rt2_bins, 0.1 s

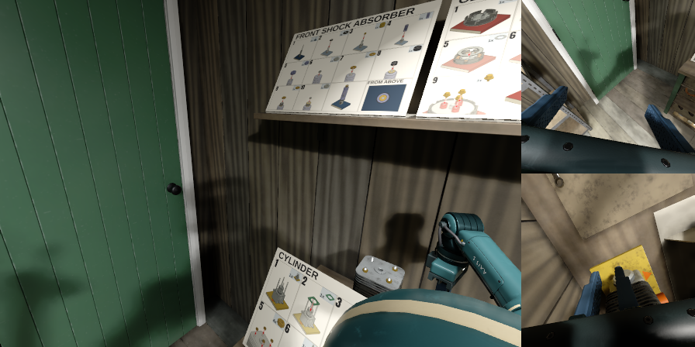R 43 -733 213, 0 0 -100, 27 96 0, 20. L 418 265 499, 68 -51 -53, -73 -55 -41, 110. Base. Head -50 17. Camera 90 -71 693, 62 -73 -29, -76 -64 0

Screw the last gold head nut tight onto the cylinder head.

0 128 128 128 128 128 128 208 128 128 128 128 128 128 0 128 128 120 128 128
